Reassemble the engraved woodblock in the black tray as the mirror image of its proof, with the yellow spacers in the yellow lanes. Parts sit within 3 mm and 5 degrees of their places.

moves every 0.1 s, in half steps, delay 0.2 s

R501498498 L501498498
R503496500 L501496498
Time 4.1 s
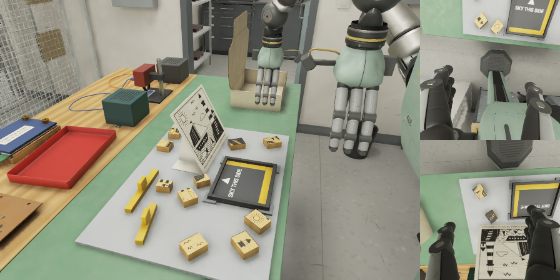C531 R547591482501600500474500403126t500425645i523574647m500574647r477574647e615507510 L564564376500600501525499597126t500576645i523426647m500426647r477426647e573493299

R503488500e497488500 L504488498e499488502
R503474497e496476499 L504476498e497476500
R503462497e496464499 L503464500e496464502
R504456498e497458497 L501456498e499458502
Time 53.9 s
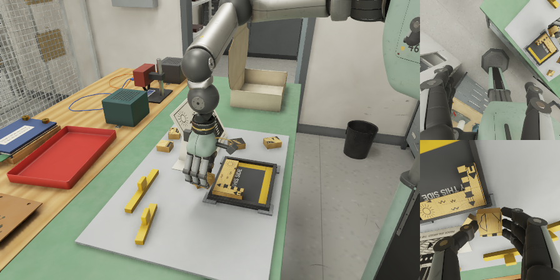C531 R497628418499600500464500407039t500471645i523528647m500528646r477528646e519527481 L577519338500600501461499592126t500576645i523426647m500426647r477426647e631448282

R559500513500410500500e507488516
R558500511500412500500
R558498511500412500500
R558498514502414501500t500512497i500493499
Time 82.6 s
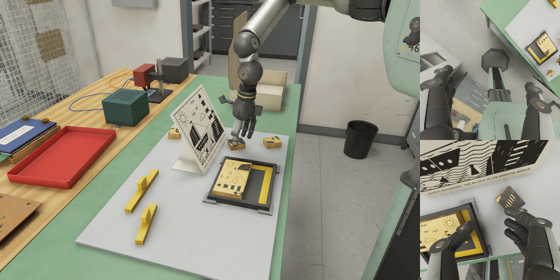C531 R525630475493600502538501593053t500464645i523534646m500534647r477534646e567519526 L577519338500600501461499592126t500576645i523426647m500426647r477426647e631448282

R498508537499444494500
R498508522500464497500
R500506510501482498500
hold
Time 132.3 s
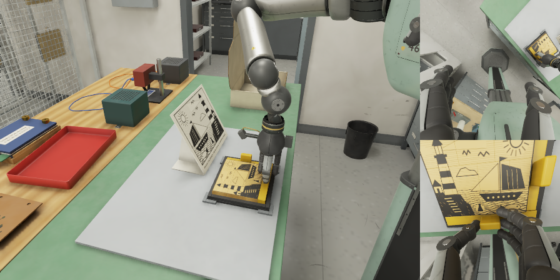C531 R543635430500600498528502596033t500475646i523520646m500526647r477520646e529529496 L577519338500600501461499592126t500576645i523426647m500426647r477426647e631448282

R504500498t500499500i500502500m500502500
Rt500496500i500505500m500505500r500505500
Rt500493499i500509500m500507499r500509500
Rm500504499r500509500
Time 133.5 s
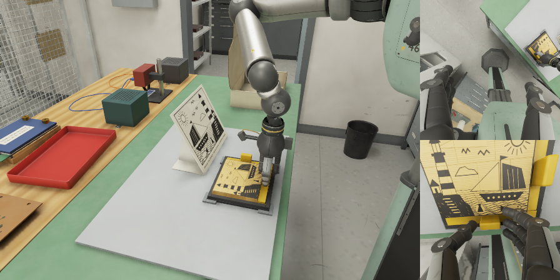C531 R543636429500600500529500596047t500467645i523531647m500531647r477531646e527530493 L577519338500600501461499592126t500576645i523426647m500426647r477426647e631448282

R502464501t500498500i500502500m500502500r500502500
R497470510t500495500i500506500m500505500r500505500
R495476522t500494500i500507500m500506500r500507500
R486474543t500495500m500505500
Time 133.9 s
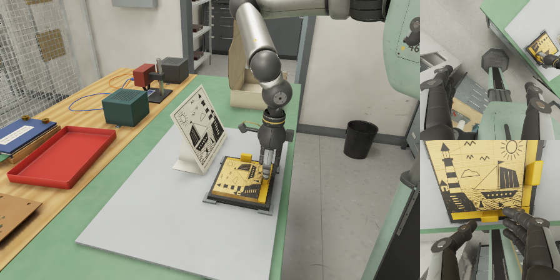C531 R543630430500600500529500596047t500467645i523531647m500532647r477531646e527527495 L577519338500600501461499592126t500576645i523426647m500426647r477426647e631448282

R476466561
R470456577
R467450587
R466448589
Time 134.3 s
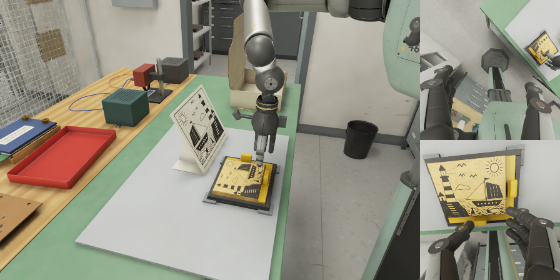C531 R539624438500600500529500596058t500461645i523537646m500537647r477538646e536523505 L577519338500600501461499592126t500576645i523426647m500426647r477426647e631448282

R467448587
R472454578
R474460566
R484472544
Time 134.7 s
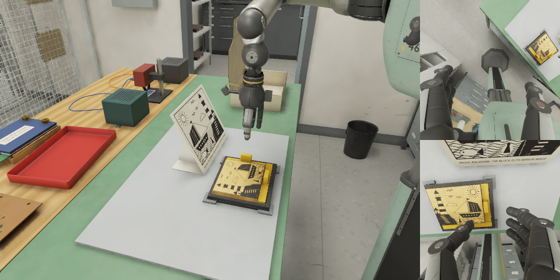C531 R530611460500600499529501596059t500461645i523538646m500538647r477538646e557518521 L577519339500600501461499592126t500576645i523426647m500426647r477426647e631448282

R491482526
R497492510
R502496501
hold
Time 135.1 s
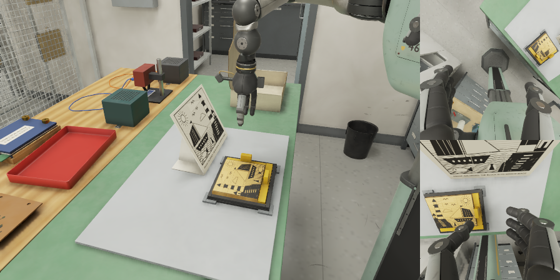C531 R527606469500600500529500596059t500461645i523538646m500538647r477538646e566517526 L577519338500600501461499592126t500576645i523426647m500426647r477426647e631448282

hold
hold
hold
hold
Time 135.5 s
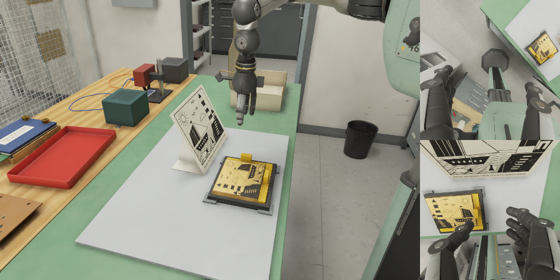C531 R527606469500600500529500596059t500461645i523538646m500538647r477538646e567517526 L577519338500600501461499592126t500576645i523426647m500426647r477426647e631448282

hold
hold
hold
hold
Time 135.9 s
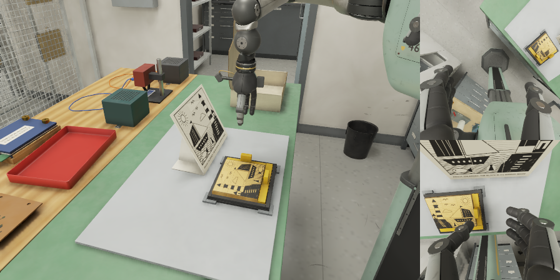C531 R527606469500600500529500596059t500461645i523538646m500538647r477538646e567517526 L577519338500600501461499592126t500576645i523426647m500426647r477426647e631448282

done
